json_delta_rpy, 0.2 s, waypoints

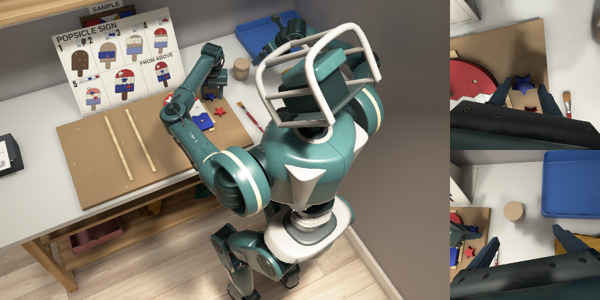R 479 -256 160, 50 5 -87, 9 -100 0, 110. L 521 -38 35, -1 0 -100, -55 -83 1, 55. Base. Camera -318 565 1158, 44 -36 -82, -59 -81 4

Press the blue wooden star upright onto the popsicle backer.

{"right": {"position": {"x": -0.1, "y": -0.2, "z": 0.1}, "rotation": {"roll": 0.7, "pitch": -0.1, "yaw": 0.4}}, "left": {"position": {"x": 0.1, "y": -0.1, "z": 0.4}, "rotation": {"roll": 0.2, "pitch": 0.0, "yaw": 0.0}, "grip": 0.15}, "base": {"forward": 0.1, "left": -0.3, "turn_left": 0.0}}
